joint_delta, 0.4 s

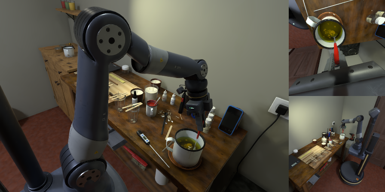R joints 13 20 89 -21 66 -103, 461 -167 193, 4 -34 -94, 99 13 0, 15. Torso joints 532. Base. Camera -37 -328 618, 61 58 -54, 71 -71 4

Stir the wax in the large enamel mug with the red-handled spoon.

R425461550492512577493 B500500500
